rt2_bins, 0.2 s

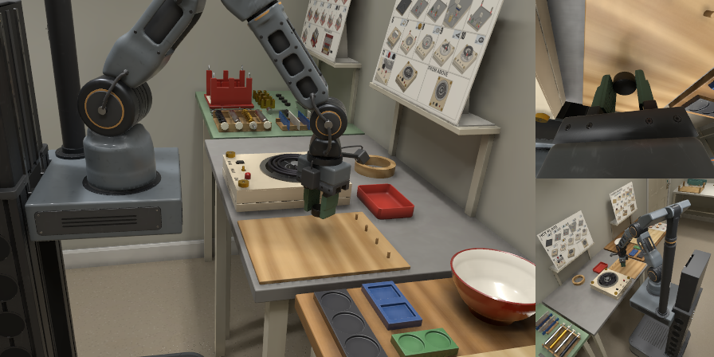R 458 -124 64, 0 0 -100, 54 -84 0, 32. Base. Camera 170 -964 501, 19 90 -40, 98 -19 5

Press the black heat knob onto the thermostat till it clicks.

0 116 149 149 128 128 141 255 128 128 128
